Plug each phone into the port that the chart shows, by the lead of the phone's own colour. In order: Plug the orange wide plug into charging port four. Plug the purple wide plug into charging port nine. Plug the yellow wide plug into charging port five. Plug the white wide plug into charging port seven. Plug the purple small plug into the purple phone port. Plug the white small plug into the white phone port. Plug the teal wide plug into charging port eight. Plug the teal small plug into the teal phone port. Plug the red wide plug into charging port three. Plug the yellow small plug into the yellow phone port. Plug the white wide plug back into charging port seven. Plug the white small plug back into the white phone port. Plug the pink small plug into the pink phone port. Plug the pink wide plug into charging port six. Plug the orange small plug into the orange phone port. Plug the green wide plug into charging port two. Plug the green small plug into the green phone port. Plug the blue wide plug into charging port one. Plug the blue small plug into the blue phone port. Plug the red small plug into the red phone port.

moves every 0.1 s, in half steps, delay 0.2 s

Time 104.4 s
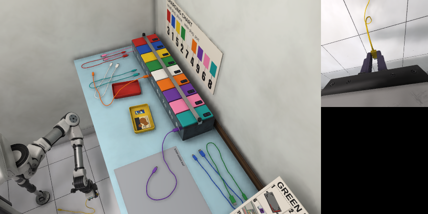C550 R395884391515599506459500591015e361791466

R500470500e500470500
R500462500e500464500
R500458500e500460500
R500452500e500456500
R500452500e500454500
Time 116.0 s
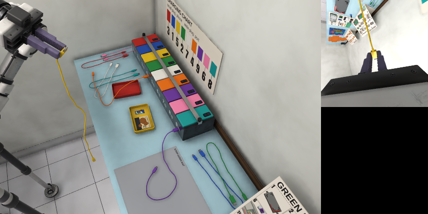C550 R443587371585546475530498596015e380625448

B557500500
B551500500
B539500500
B523500500
hold
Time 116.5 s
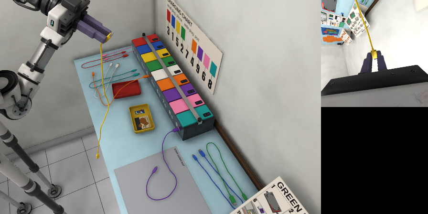C550 R468587387585546474530499595015e403625463

hold
hold
hold
hold
hold
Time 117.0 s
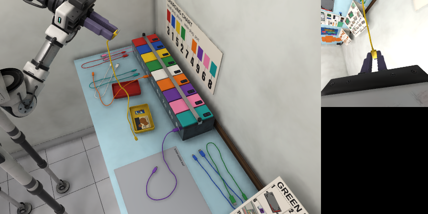C550 R470587388585546474530499596015e408625466

hold
hold
hold
hold
hold
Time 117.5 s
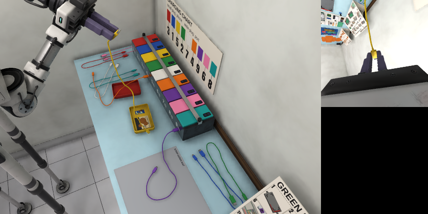C550 R470587389585546474530499596015e408625466

R492518504502496502500
R482540508502490506500
R472562514502484510500
R464576518504482514500
R462584526504480516500
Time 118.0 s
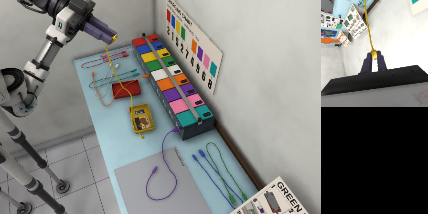C550 R468592390585548479525499597015e407626468

R462586536504476516500e470512528
R461592554502472518500e460516533
R461596568502470520500
R461596578502470520500e431520545
R461596582500468520500e417518545
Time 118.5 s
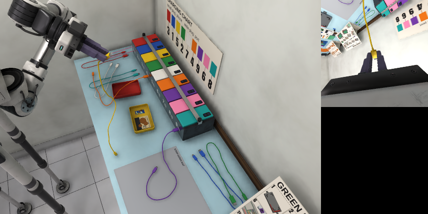C550 R458615399580560497504499600015e400629475

R461596582500468520500e409518541
R463596582498470520500e408520533
R471594582496472520500e414530533
R475594584496474520500e408528527
R485594584496478518500e416536523
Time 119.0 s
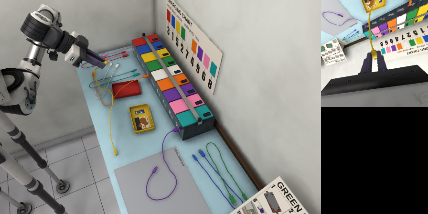C550 R448640420567572517477498597015e380635485

R491592586496482518500e434550521
R501590586494486518500e454566523
R507590586494488518500e462568520
R513588586494490516500e468566514
R519588584494492516500e478562510
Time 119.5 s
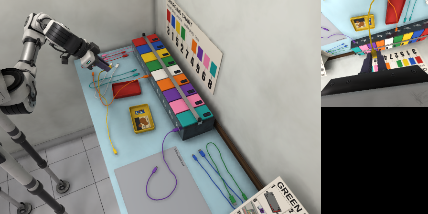C550 R445664443551583523462498592015e361647492

R529586578494494516500e490552508
R539584573494496516500
R549580567494500514500
R555578563494502512500
R559572557496504512500
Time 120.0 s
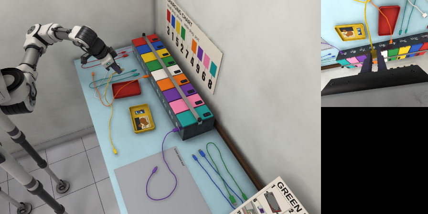C550 R452686463536591520457497590015e357663494

R557566549496504512500e540520501
R548550537498504510500
R534534526500502506500
R518516514500502502500
hold
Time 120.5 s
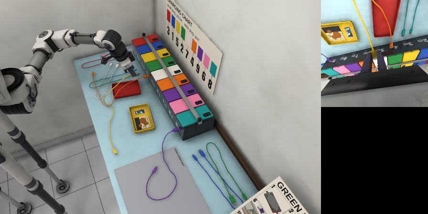C550 R465703476527595515460497592015e365671495

hold
hold
hold
hold
hold
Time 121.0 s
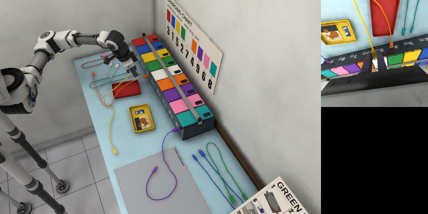C550 R466705477527595515460497592015e367671495

hold
hold
R506514502
R514532506
R524554512
R530570518500498498500e510534498
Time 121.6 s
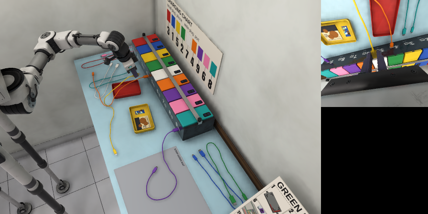C550 R467706477527595515460497592015e367672495

R532582520498498498500e514538496
R532586520e518542494
R530582516500498500500e516540494
R526570514e516532494
R526544512e520522494
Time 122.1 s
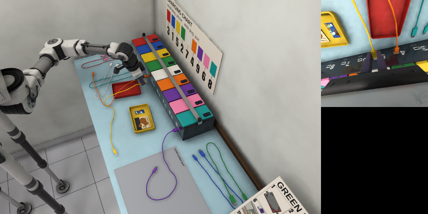C550 R474726482527595514460498591015e371681494

R528520512e520508496
R520504508500500498500
hold
hold
hold
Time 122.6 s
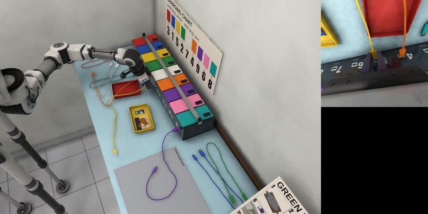C550 R480734485527595514459498591015e375685493

hold
hold
hold
R504500502498500502500
R506500504498500504500
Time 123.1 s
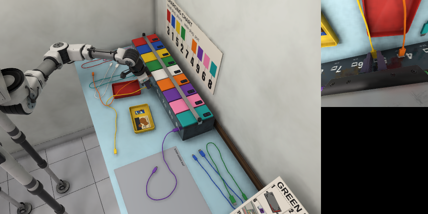C550 R480734485527595514459498591015e375686493

R510500506
R510500506
R514500506
R516500506
R520498508
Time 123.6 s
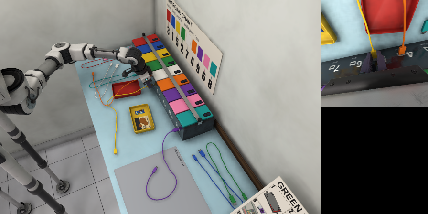C550 R482734486526596513459498591015e378685493

R518498508
hold
hold
R502498502
R496498500
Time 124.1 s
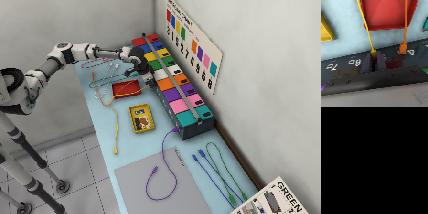C550 R484734487524596513459498591015e381685492

hold
R496496498
hold
hold
hold
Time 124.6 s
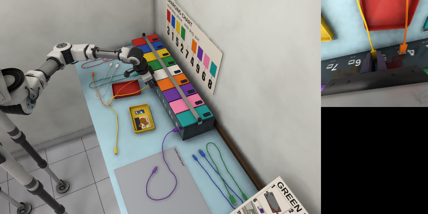C550 R484734487526596513459498591015e379686492

hold
hold
hold
hold
R500498500500500500500
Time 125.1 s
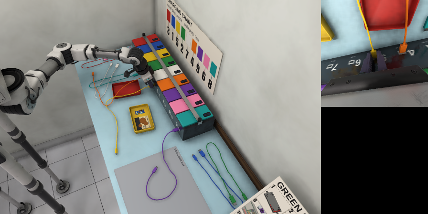C550 R484734487526596514459498591015e379686492

hold
hold
hold
R498498500500500500514
R498498500500500500512
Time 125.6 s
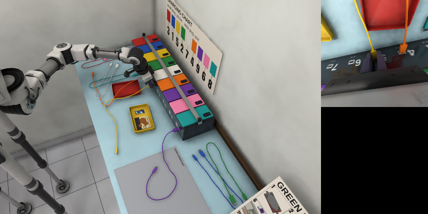C550 R484734487526596513459498591015e380686492

hold
hold
hold
hold
hold
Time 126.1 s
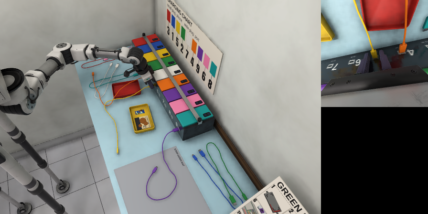C550 R484734487526596513459498591027e379686492

R494490498
R484470496
R464464514500490500500
R441474543500476500500e448488509
R425488571500466500500e432494509
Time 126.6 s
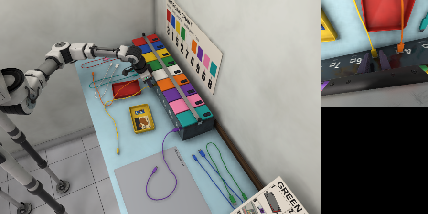C550 R480729487526596514457498590027e376684493

R417496581500462500500e424494507
R417500585500460500500
R417498585500460500500
R417500585500460500500e436502497
R415500585500458500500e438498495
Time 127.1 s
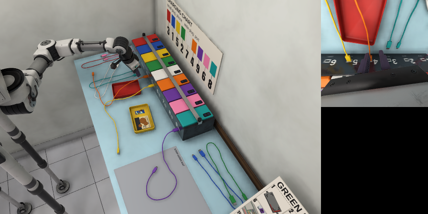C550 R462728505521595521432498574027e361683494

R415500585500458502500e442500493
R417500585500460500500e450496493
R421508583502458500500
R423516577502456500500
R443528557500460500500
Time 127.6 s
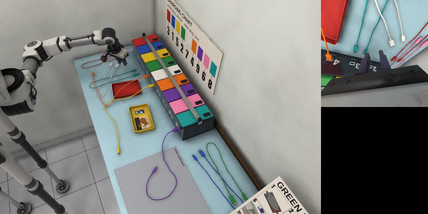C550 R440728526512595527410499544027e346684493

R470536532500468502500
R490532510500478502500
hold
R500502500
hold
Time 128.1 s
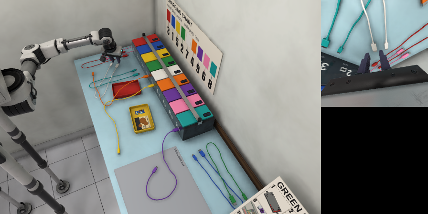C550 R429734536503595530401498517027e341687491

hold
hold
R500500500
hold
hold
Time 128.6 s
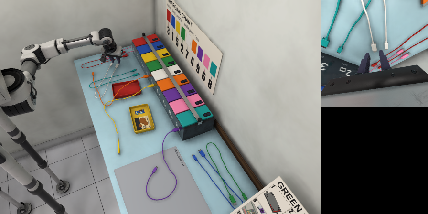C550 R429734536503595530401498517027e342687491

hold
R498512500502504500500e492498498
R498524502502506500500
R496530502502506500500
R498532502500506498500
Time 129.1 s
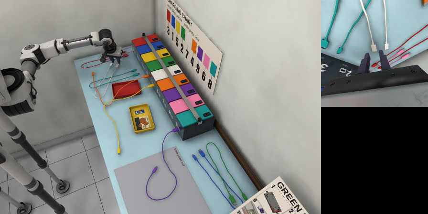C550 R429736536504595531402498519027e341687491

R498528500
R500522500
R500512500
hold
R500500500
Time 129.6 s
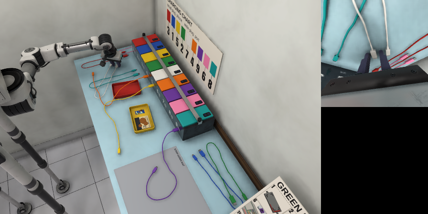C550 R429743537506595531402499522027e340691490

R500500500500500500473
hold
hold
hold
hold
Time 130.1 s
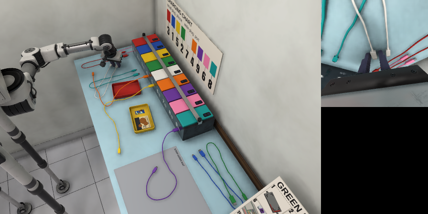C550 R429743537506595531402499522017e340691490

hold
hold
hold
hold
hold
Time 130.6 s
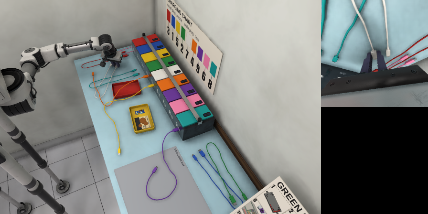C550 R429743537506595531402499522015e340691490

R502480496
R506458488500504500500
R518440468500510500500e504464508
R533434448500518500500
R545428435502524500500
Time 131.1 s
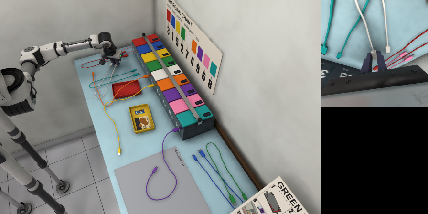C550 R430738535506595531403499524015e340690490

R551428429500526500500
R553432423500528500500
R557440419500528500500e542464511
R561458413500526500500
R563474409500524500500
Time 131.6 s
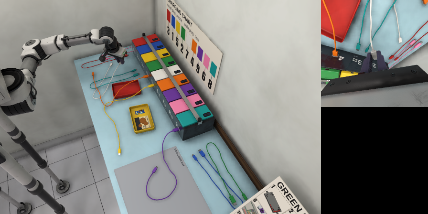C550 R442720517513595530410498544015e345682493

R565490405500522500500e562496505
R567496405500522500500e566492505
R567500405500522500500e572494501
R567502405500522500500e572496499
R567498403498522498500e574492495
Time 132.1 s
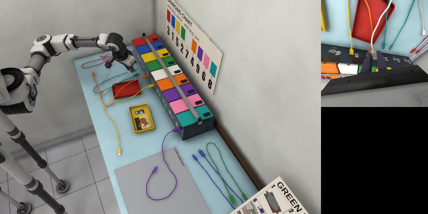C550 R461715491519595526423498564015e363677495

R565502403500522500500
R567500405500522500500
R567500405500522500500
R567502405498522498500e586494475
R565506407500522498500e580496473
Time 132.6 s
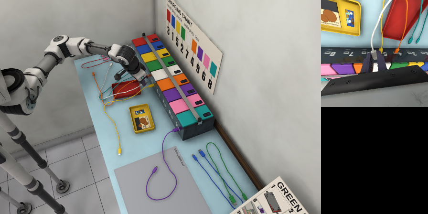C550 R477715469523595523435498576015e380676493

R557530417500524498500e566508475
R547560433500526498500
R530580462500522500500
R516582486500518500500
R518562506500510498500e500526496
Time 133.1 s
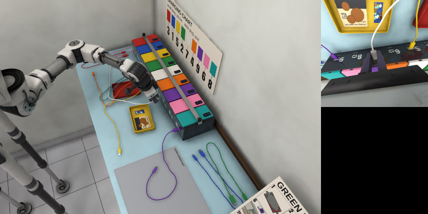C550 R492723448528594517453498588015e399678487

R524534512500506498500e504510496
R520512510
hold
hold
hold
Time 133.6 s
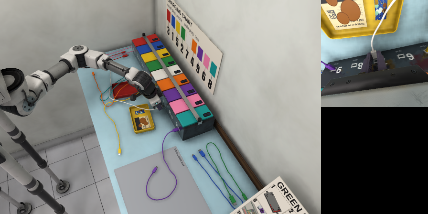C550 R496734450529594515459498591015e400684485

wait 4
R504498502
R510498504498498502500
R512500504
R512500504
R514500506
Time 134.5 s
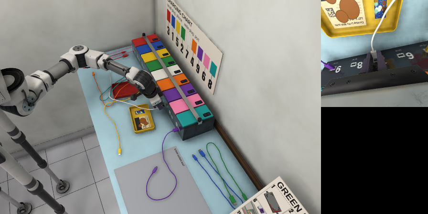C550 R497734450529595515459498591015e401684485

R518500508
R520500510502500498500
R522500510
hold
hold
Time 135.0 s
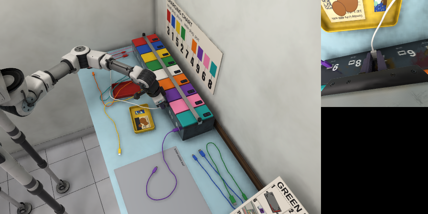C550 R500734451528595514458498591015e404684484

R508500504
R500500502
R500500500
R500500500
hold
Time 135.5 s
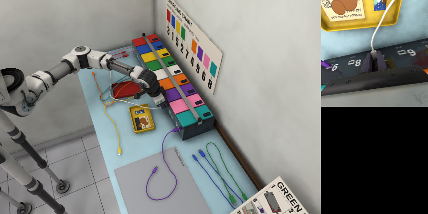C550 R500734451528595515458498591015e404684484

hold
R500500500500500500514
R500500500500500500512
hold
hold
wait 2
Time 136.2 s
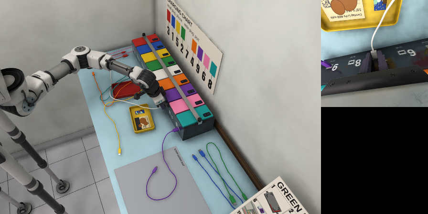C550 R500734451529595515458498591026e403684484

R496490498
R490474494
R484468474500496500496e502480502
R485478440500488500500e522484490
R487494410500480502500e546494475
R489504394500478502506e560500463
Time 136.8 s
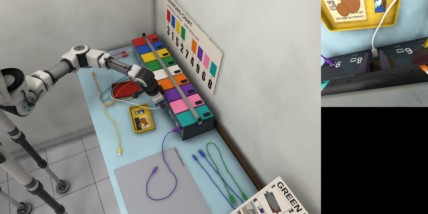C550 R498730449529595515457498590027e403682484

R489508390498478502500
R491508390498476502500
R491510390500476502500
R491510390500478502500e567504439
R489508392500478502500
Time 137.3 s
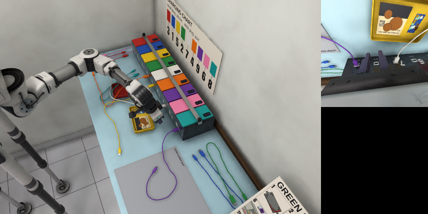C550 R496730420524595521439498579023e421683472

R489508392498476500500e565490427
R489510390498476500500e563480423
R491510392500476502500e559480419
R489508392500478502500e555472415
R491508396500478502500e547474417
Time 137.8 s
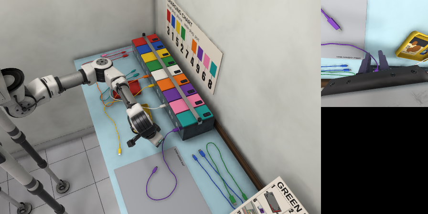C550 R494732395520595525425498566023e435681457

R493506412498482500500
R495506436498486500500e525496442
R496504462500492500500e514488464
R498502482500496500500
hold
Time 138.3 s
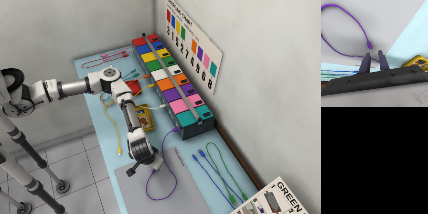C550 R492734371515595528415498552023e446677437

hold
hold
hold
R504516500500502498500
R506534500500504496500
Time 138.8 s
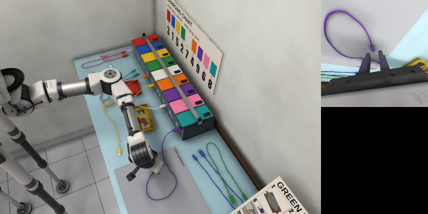C550 R492734369514595528414498551023e447676435

R504540500
R502534500
R502518500
hold
hold
